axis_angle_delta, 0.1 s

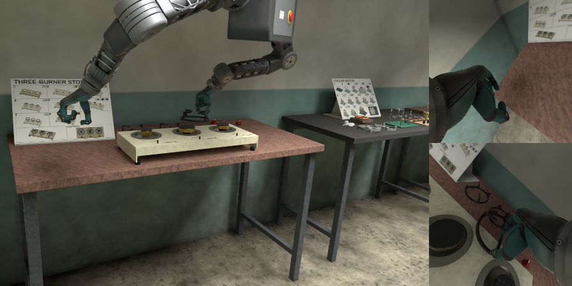R 318 -227 148, 0 0 -100, 93 -36 0, 25, tips 15 20 124, 14 73 125, 6 45 62, -11 43 55. L 486 400 177, 0 -1 -100, -92 -39 0, 18, tips 17 -24 106, 17 -71 107, 6 -43 74, -10 -40 66. Base. Camera -439 1311 490, 39 -88 -27, -90 -42 6

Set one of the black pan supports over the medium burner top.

right position: -3.7 -0.4 0.2; rotation: 0.00 0.01 1.00 10.0; gripper: 0.9; thumb: 0.2 2.9 -0.8; index: 0.5 -2.9 -0.9; middle: 0.0 0.0 0.0; ring: 0.0 0.0 0.0
left position: 0.0 0.0 0.0; gripper: 1.9; thumb: 0.0 0.0 0.0; index: 0.0 0.0 0.0; middle: 0.0 0.0 -0.1; ring: 0.0 0.0 0.0
base: 0.0 0.0 0.0
